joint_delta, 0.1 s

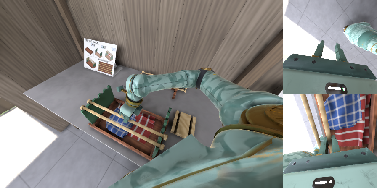R joints 68 41 -77 128 102 -94 77, 344 -78 184, 1 33 -95, 57 -78 -26, 13. L joints 111 96 -104 112 127 -114 28, 330 506 254, 0 1 -100, -42 -91 0, 36. Torso joints 396. Base. Head -28 48. Camera 117 -37 611, 59 -31 -74, -47 -88 0

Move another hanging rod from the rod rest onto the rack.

R499499499499497501500487 B500500500
